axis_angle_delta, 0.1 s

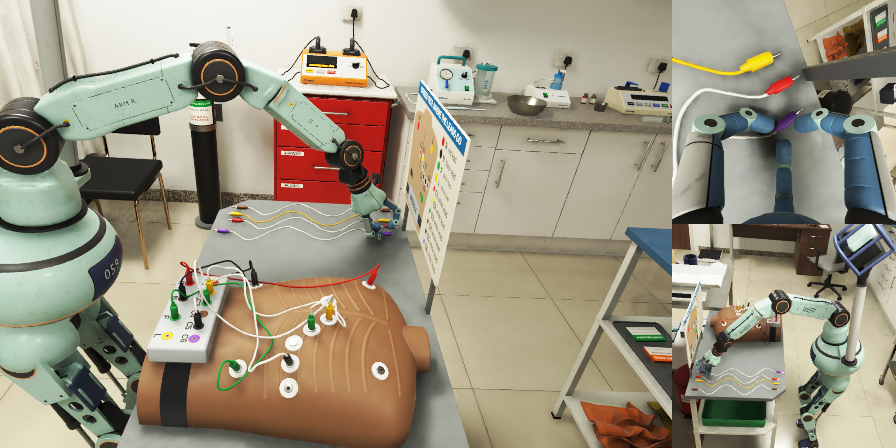R 722 202 14, 49 4 -87, 51 -82 25, 25, tips 0 -20 133, 18 10 133, -17 10 132. Base. Camera 538 -828 631, 5 86 -50, 100 -2 6

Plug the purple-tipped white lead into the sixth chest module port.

position: 0.1 0.0 -0.8; rotation: 0.14 -0.54 -0.83 0.1; gripper: 2.5; thumb: 0.0 -0.1 0.0; index: 0.0 0.0 0.0; middle: 0.0 0.0 0.0
base: 0.0 0.0 0.0
